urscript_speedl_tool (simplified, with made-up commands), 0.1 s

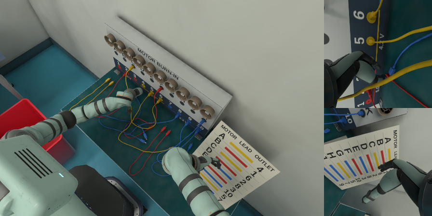R 199 790 131, 36 82 -45, 79 0 62, 81, tips 13 -10 103, 18 89 104, 3 90 105. L -116 1027 618, -30 82 48, -85 0 -53, 11, tips 13 -22 104, 13 -56 105, 6 -36 63. Base. Camera 1075, 3 89 45, 100 -4 0

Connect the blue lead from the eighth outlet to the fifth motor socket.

right: speedl(in_tool([0.000, 0.000, 0.000, 0.00, 0.00, 0.00]), a=5)
right: rq_move(0)
right: set_thumb([0.000, 0.000, 0.000])
right: set_index([0.000, 0.000, 0.000])
right: set_middle([0.000, 0.000, 0.000])
left: speedl(in_tool([0.031, -0.002, 0.047, 0.00, 0.00, 0.00]), a=5)
left: rq_move(219)
left: set_thumb([0.000, 0.000, 0.000])
left: set_index([0.000, 0.000, 0.000])
left: set_middle([0.000, 0.000, 0.000])
set_base([0.000, 0.000, 0.00])
